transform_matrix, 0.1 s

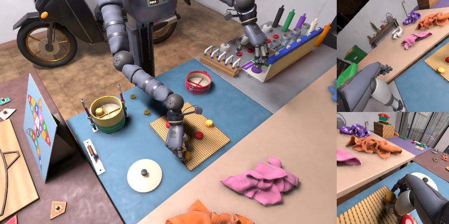R 747 -271 43, 36 23 -90, 55 -84 0, 20, tips 15 21 124, 15 69 125, 6 43 68, -10 40 61, -21 40 55. L 630 127 292, 0 0 -100, -100 0 0, 96, tips 15 12 123, 21 -106 124, 4 -106 125, -13 -107 122, -28 -104 102. Base. Camera 1056 -576 818, -53 37 -76, 56 83 1
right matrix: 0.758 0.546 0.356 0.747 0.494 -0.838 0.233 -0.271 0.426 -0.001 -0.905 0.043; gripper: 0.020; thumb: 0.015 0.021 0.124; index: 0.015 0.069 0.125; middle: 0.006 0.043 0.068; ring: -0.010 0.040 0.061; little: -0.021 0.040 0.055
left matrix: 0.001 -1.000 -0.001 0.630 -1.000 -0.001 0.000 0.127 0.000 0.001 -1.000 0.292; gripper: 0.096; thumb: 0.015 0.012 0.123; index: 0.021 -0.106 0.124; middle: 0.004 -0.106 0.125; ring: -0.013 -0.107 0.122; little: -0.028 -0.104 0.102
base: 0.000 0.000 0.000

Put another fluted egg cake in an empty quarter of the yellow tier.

right matrix: 0.753 0.557 0.352 0.735 0.503 -0.831 0.237 -0.284 0.424 -0.001 -0.905 0.075; gripper: 0.005; thumb: 0.015 0.028 0.123; index: 0.016 0.063 0.124; middle: 0.006 0.044 0.066; ring: -0.010 0.041 0.060; little: -0.021 0.041 0.054
left matrix: 0.001 -1.000 0.000 0.630 -1.000 -0.001 0.001 0.127 -0.001 0.000 -1.000 0.293
